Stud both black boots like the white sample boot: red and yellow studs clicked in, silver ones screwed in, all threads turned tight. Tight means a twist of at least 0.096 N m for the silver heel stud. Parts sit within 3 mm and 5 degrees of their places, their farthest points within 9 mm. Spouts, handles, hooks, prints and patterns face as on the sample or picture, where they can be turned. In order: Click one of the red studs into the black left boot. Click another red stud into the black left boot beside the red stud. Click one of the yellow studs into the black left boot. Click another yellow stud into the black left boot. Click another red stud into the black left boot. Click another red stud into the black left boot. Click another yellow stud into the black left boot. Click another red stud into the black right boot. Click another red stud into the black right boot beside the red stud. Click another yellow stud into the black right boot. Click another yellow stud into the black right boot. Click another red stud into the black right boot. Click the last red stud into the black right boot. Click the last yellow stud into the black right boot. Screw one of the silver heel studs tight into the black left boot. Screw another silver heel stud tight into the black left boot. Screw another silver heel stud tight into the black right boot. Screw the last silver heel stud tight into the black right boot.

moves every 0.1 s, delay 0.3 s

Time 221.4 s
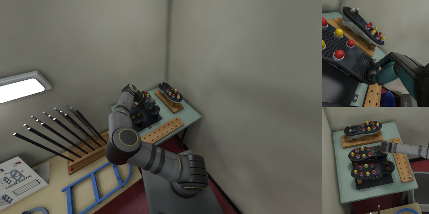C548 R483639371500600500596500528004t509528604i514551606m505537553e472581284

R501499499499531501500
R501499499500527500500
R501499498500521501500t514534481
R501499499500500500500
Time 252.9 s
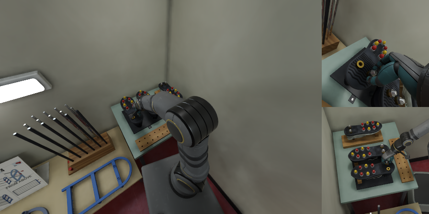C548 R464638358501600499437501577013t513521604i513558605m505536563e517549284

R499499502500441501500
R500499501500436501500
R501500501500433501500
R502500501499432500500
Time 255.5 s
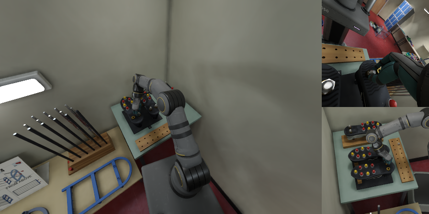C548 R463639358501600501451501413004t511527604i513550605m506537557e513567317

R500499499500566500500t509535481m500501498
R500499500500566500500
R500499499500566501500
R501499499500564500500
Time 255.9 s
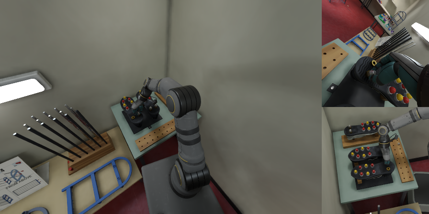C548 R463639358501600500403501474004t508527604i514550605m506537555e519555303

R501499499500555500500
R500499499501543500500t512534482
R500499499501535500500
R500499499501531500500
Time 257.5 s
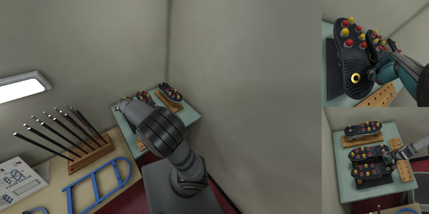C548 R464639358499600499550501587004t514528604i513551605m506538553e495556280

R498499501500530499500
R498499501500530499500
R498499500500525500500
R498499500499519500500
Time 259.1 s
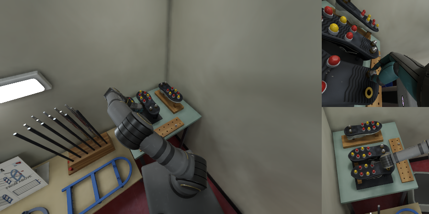C548 R464639358499600501598501518003t508528603i514551605m506538553e482569289

R500500500499500500500t505510497i500491497
R500500500499500499500t500499500i500501500
Rt500499500
Rt501498500i501501500
R501498500t501498500i500501500
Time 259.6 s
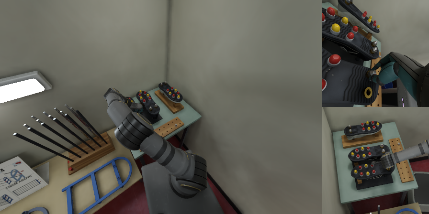C548 R464639358499600500598500519005t508528604i514552605m506538553e482569289

R501496500t502494500i500504500m500500501
R501487500t503495501i499505500m500499505
R501480501500497500500t503496501m500500505
R501481501500479500500t503498501i499501500m500500505
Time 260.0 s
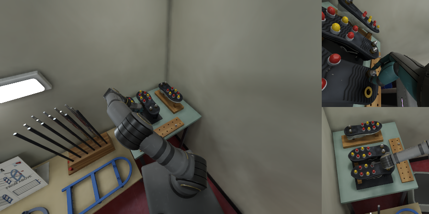C548 R464638358500600500598500518010t508524604i514555606m506538553e482570289

R501489501500459500500m500500505
R501496500500443500500
R501499500500438500500
R501500500500437500500
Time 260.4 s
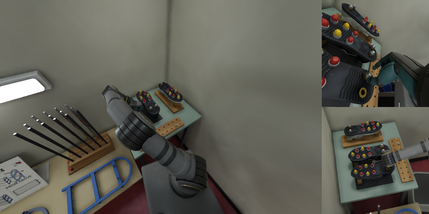C548 R464633358500600500593500538015t512520605i513558605m506537559e486564285

R500500500500437500500
R500500500500437500500
R500500500500439500500
R500500500500446501500
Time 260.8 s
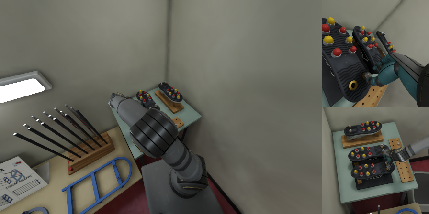C548 R464633359501600500542500591015t512520605i513558605m506537562e501553279

R501499501500454501500
R501499501500460500500
R505494501500468500500
R512488501500478500500
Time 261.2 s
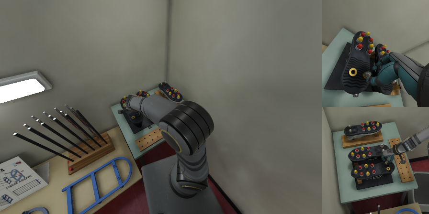C548 R464633358500600500476500597015t512520605i513558605m506537562e516548280

R522486500500483500500
R531491499500482500500
R538497499500479500500
R542500500500478500500
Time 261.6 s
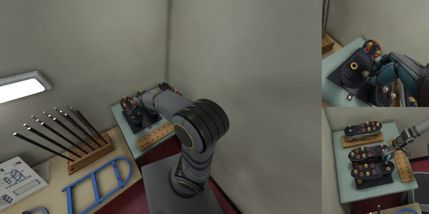C548 R467630358500600500447500585015t512520605i513558605m506537562e522547280

R544503500500477500500
R546506499500477500500
R549513499500477500500
R554519499500477500500
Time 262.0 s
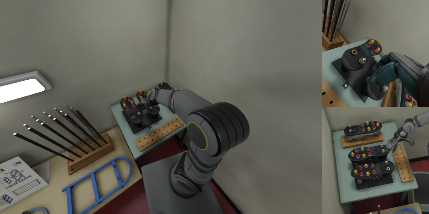C548 R481630358500600500428500569015t512520605i513558605m506537562e528547278

R557525499500480500500
R559529499500484499500
R559533499500490499500e487508533
R558536499
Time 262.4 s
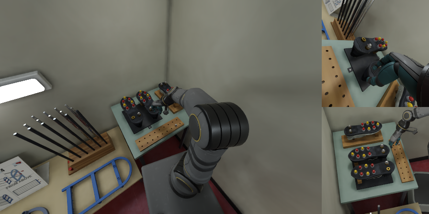C548 R496634357500600500413500550015t512520605i513558605m506537562e528547280

R553541499500499500500
R546545499500503500500
R534546499500504499500
R520542499500504499500
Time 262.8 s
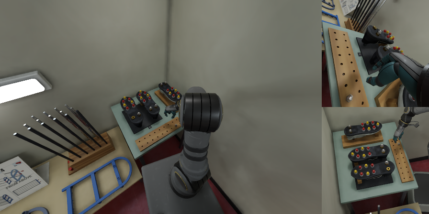C548 R519648357500600500408499540015t512520605i513558605m506537562e522551294

R509531500
R503517500
hold
hold
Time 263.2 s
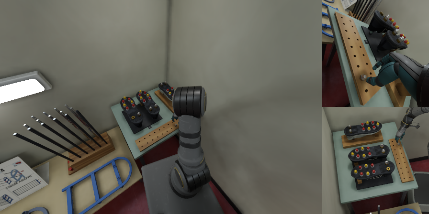C548 R528662356500600500410500544015t512520605i513558605m506537562e521557307

R499499500
hold
R499504500
R499511500
R499516500
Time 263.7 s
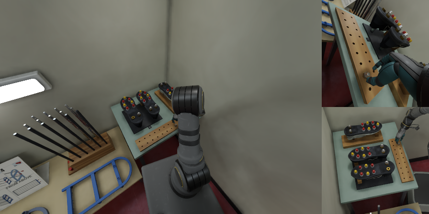C548 R528664357500600500410500544015t512520605i513558605m506537562e521558308

R500518500t501502500
R500513500500501500500t501507500i500495500e496509511
R500508500e496506506
R500502501t500506500i500495500
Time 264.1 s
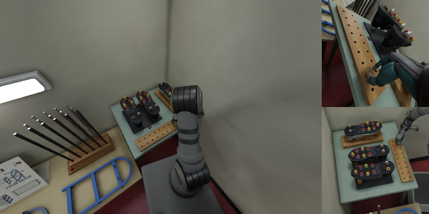C548 R528668356500600500410500544015t512520605i513558605m506537562e521560311

Rt500506500i500494500
Rt500502499i500498499
Rt500506498i500494498
Rt501511496i502490496m500500497
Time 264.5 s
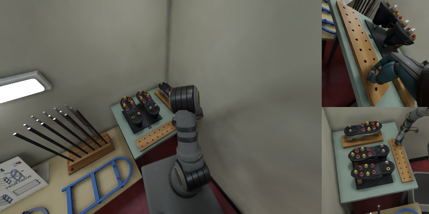C548 R528670356500600500410500544007t513526605i513554606m506537562e520562313

Rt501514495i502488496
Rt501513496
Rm500500497
hold
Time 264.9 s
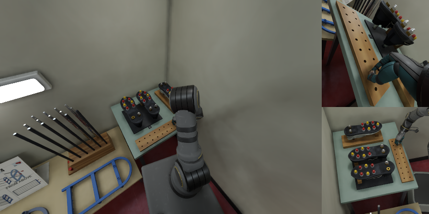C548 R528670357500600500410500544005t513527604i513552605m506537560e520562313

Rm500500497
R500494500
R500484500500499500500m500500498
R496470500500494500500
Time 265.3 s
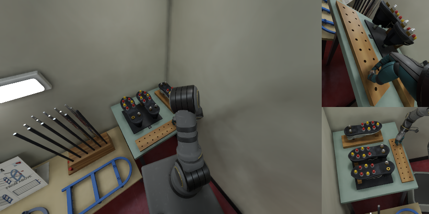C548 R528670357500600500410500544005t513527604i513552605m506537557e520562313

R490458500500487500500m500500498
R478453499500481500500
R468455499500479500500
R458461498500478500500
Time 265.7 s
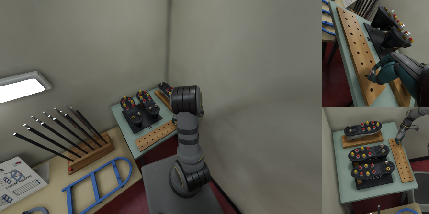C548 R526662356500600500408500539005t513527604i513552605m506537555e520557307

R451468498499478500500
R447473497499477500500
R445476497500477500500
R445477498500477501500
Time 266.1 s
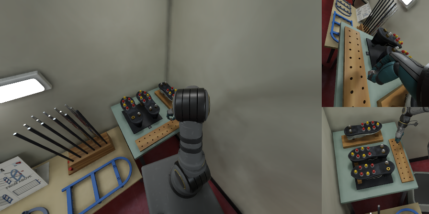C548 R513647356500600501401500514005t513527604i513552605m506537554e520552297

R445478498500477501500
R445478498500477501500e483504502
R445478497500478500500
R444479497500478500500
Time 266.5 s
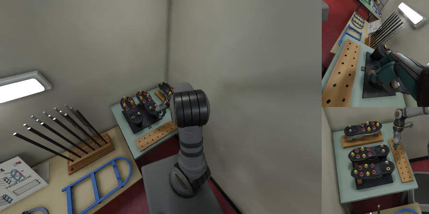C548 R494639355500600501401500486005t513527604i513552605m506537554e517552295

R444481497500478500500
R443485498500477501500
R443491498499478501500
R451501498499481501500
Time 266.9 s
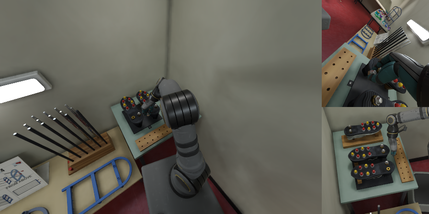C548 R475632353501600501408501460005t513527604i513552605m506537554e510554296

R464513498500486501500
R480516499500492501500
R491511500
hold
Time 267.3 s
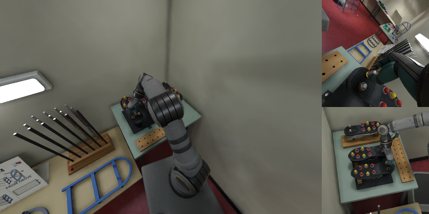C548 R457631352500600500421500439005t513527604i513552605m506537554e502560301

hold
hold
hold
hold
R502500501
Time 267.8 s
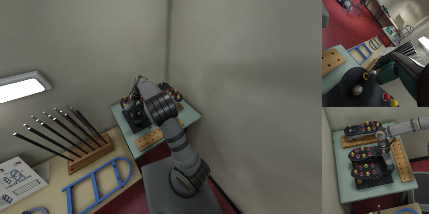C548 R455634352500600500422500437005t513527604i513552605m506537554e501562303

hold
hold
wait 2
R501503501
R501506502
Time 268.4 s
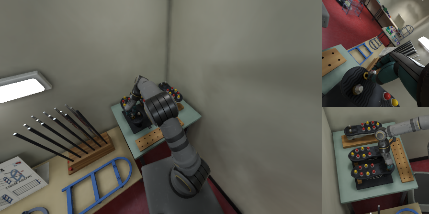C548 R455634352500600500422500437005t513527604i513552605m506537554e501562303

R501509502
R501509502
hold
hold
R500500501
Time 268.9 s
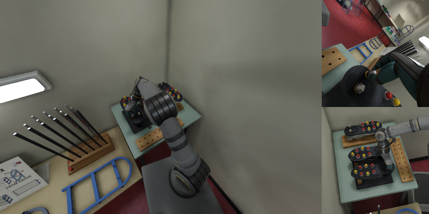C548 R455637353500600500422500437005t513527604i513552605m506537554e500563304

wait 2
R500500501500521500500e503490486
R500500501500542500500
R500499500500558500500
R500500501500562500500
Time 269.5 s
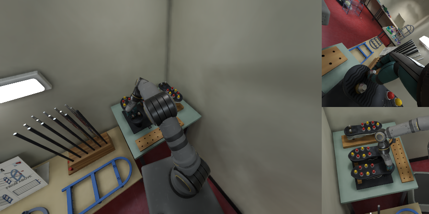C548 R455637353500600500422500437005t513527604i513552605m506537554e500562303

R500500501500563500500
R500500501500562500500
R501500501500557500500
R501500501500552500500
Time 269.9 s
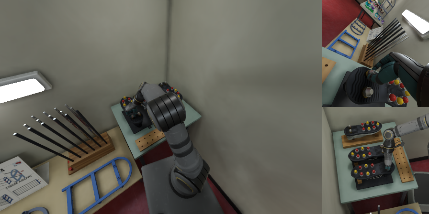C548 R455637353500600500400500498005t513527605i513552605m506537554e507553291

R501501501500547500500e497496475
R500501501501545500500
R500501501501544500500
R500501501501546500500
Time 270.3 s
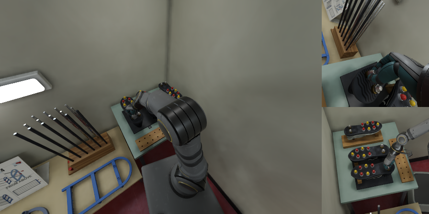C548 R455638353501600499421501561005t513527605i513552605m506537554e512549282

R500500502500552500500
R500499502501558500500
R500499502501562499500
R500500501501564499500
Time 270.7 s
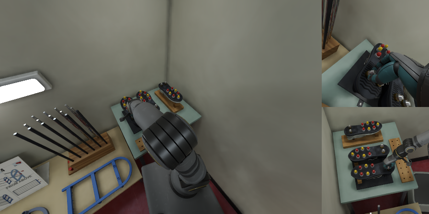C548 R455638353500600499463501593005t513527605i513552605m506537554e496555267

R500500501500564500500
R501500501500564500500
R501500501500564500500
R501501501499564499500t504514496m500501499
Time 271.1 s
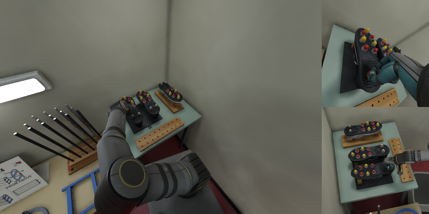C548 R455637353500600500534500594005t511526605i513551605m506537554e475578256

R501501501499564500500
R501501501499564500500e495523565
R501501501499563500500
R501501501498555500500t503508498i501493498e511505561
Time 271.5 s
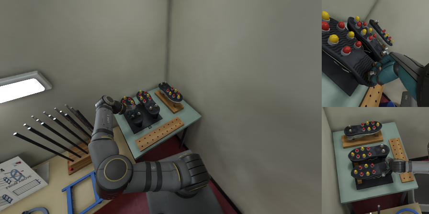C548 R455637353500600501585500553005t510527604i513552605m506537553e468588266

R501500500498536501500t500501500i500498500
R501500500498517501500t500499500i500500499e509492521
R501500500t500498500i500501500
Rt500497500i500501500
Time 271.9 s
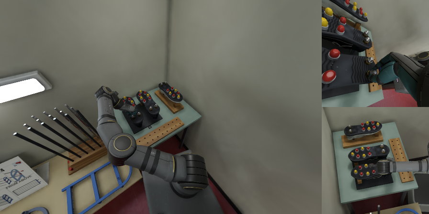C548 R455638353501600501597500476005t511528604i513553605m506538553e469593290

Rt500497500i500502500
R501499500499492500500t500496500i500503500
R501499500499471500500
R501499500500450500500t501497500i500501500m500499503
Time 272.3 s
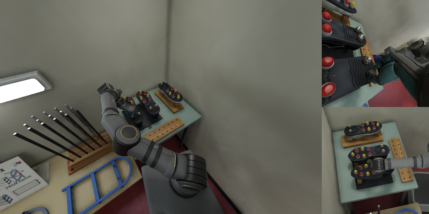C548 R455637353500600500595500468009t510525605i513555605m506538553e470592292

R501499499500437500500t502499500m500500505
R501499500500433500500m500500505
R501499500500431500500t502500500m499500505
R501500500500431499500m499499504
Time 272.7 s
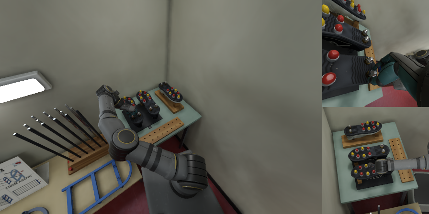C548 R455637353500600500600500504014t510521605i513558605m506537554e469587279

R501500500501431499500
R502500500501432499500m500500503
R501500500500432500500m500500502
R501501500500436500500
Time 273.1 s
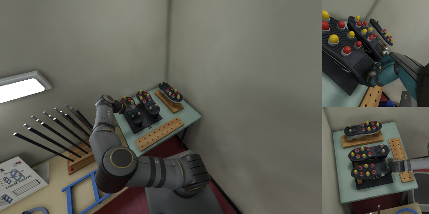C548 R455637353500600499566501575013t512521605i513558605m505537560e477573262

R500501501500443501500
R500501501500451501500
R500499501500457501500
R501498501500461501500
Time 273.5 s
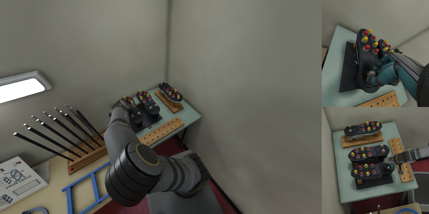C548 R455638353501600499492501600013t512521605i513558605m505537562e496555267

R501497501501463501500
R501497501501465500500
R501498501500463500500
R500499501499455500500
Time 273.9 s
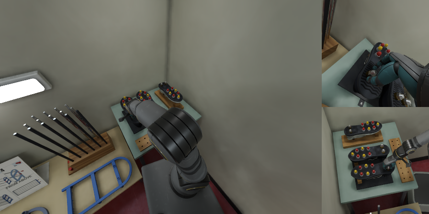C548 R455638353501600499443501582013t512521605i513558605m505537562e512549280

R500499501499447501500
R499499501500439501500
R500499501500435501500
R501500501500433501500
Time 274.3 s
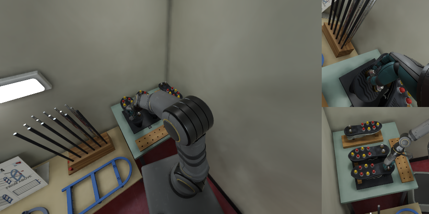C548 R455638353501600500412501547013t512521605i513558605m505537562e514550288

R502501501499432500500e476529543
R502501501499432500500
R501501500500432500500
R501501500500432500500
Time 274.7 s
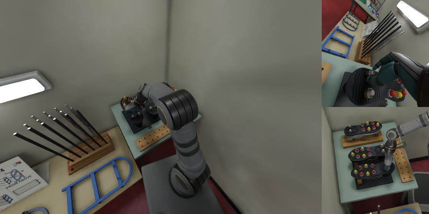C548 R455637353500600501404500473013t512521605i513558605m505537562e508557301

R501501500500433500500
R501500500500433499500
R501500500500436499500t500503500i499498500
R500499500499453500500t500505500i500495500
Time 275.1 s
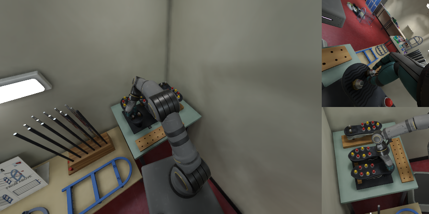C548 R455638353499600501455500411013t512521605i513558605m505537562e500570313

R500500500499475500500t500505500
R501499500500492500500t500505500i500494500
Rt500505500i500499500e496500497
Rt500501499i500498499
